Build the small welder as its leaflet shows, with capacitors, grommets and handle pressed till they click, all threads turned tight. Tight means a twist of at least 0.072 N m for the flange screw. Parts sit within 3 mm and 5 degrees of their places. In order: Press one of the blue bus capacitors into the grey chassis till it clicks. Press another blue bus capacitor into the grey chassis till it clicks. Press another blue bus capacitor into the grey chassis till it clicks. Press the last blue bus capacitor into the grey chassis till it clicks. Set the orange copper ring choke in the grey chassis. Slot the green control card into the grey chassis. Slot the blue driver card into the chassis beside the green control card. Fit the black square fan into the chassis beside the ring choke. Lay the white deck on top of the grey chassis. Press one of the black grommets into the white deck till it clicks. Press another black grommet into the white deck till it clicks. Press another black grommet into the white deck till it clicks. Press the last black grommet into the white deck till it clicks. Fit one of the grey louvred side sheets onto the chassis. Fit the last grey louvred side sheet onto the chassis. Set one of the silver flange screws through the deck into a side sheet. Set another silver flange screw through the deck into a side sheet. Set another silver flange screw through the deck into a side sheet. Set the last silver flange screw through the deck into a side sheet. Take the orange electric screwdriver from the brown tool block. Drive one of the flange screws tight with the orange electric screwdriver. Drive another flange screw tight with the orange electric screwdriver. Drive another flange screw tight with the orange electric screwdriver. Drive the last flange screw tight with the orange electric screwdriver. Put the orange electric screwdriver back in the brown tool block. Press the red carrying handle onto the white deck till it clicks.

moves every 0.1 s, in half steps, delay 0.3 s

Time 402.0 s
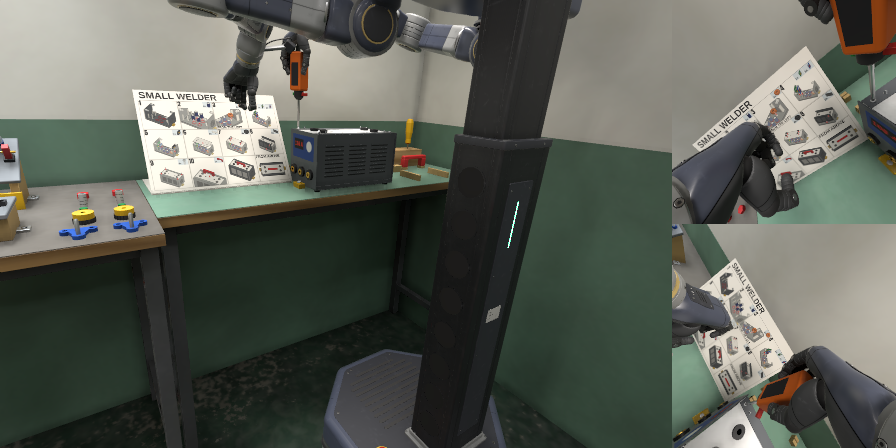C519 R466485546504600506413501549036t518521624i521572625m505572625r487571622l472569609e555454567 L434514516500600500555500416016t517475606i517431607m507457574r490459566l479461560e443461414

R511452483501506503500t500533489m499490497r501494498 L425498455500506500500e513514477
R529456455501502503500e499476491 L427496456502506501500e507520483
R547468431500498500500e500478494 L431496457501506503500e504524491
R558494420499496497500r501495499e499490497 L440504461499506502500e503522499
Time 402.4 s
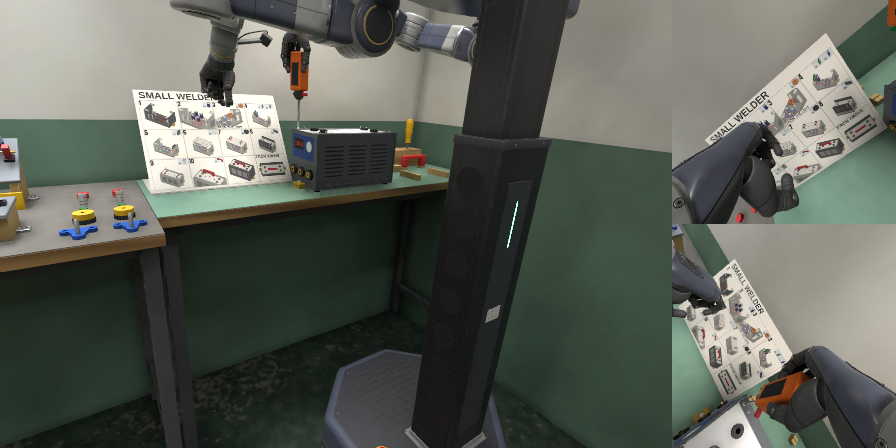C519 R467482545504600506414500551035t518522624i522571626m504573626r487572622l472569609e554452566 L418514508501600500552499414016t517475606i517431607m507457574r490459566l479461560e447464407

R554504425501496498500e497496497 L452516474e497522501
R548506435499496497500e494494493 L474518490e497516503
R542506444499494497500e494494493 L494516500e499510502
R533506460
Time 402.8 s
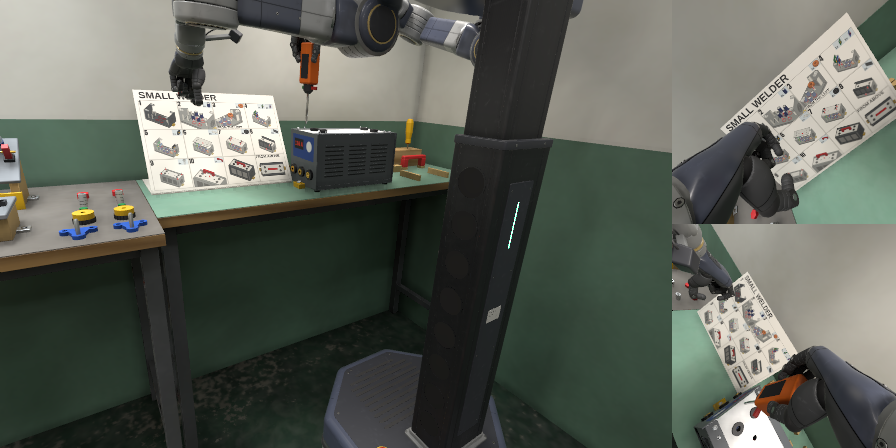C519 R478478527503600507412499548034t519522624i521571625m503572626r487571622l472569609e555448565 L403515499500600500548500412016t517475606i517431607m507457574r490459566l479461560e448469405

R521508474 L505500498
R512510487
R506510496t498532489 L503498499
R502508501
